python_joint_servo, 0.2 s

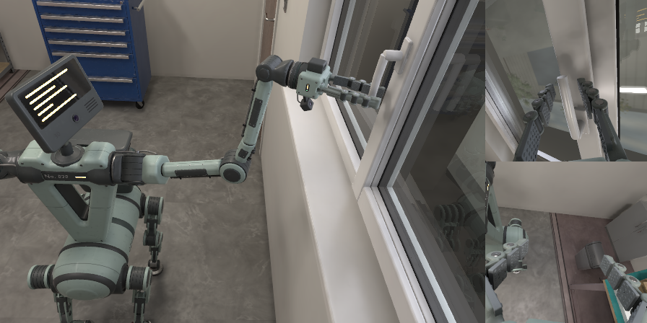R joints 39 106 22 103 -28 95 -34, 305 -301 1198, 40 66 -64, 92 -33 22, 116. L joints 134 70 -43 68 13 -82 -1, 294 824 1424, 45 89 0, -89 45 0, 42. Torso joints 229. Camera 977 502 1811, -76 5 -65, 2 100 6
right.servo_j([0.672, 1.846, 0.380, 1.795, -0.490, 1.662, -0.594])
right.gripper.move(0.116)
left.servo_j([2.340, 1.224, -0.747, 1.188, 0.222, -1.425, -0.019])
left.gripper.move(0.042)
torso.move(0.229)

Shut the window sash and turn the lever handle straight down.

right.servo_j([0.673, 1.845, 0.379, 1.795, -0.491, 1.663, -0.594])
left.servo_j([2.334, 1.235, -0.740, 1.262, 0.227, -1.492, -0.017])
left.gripper.move(0.060)
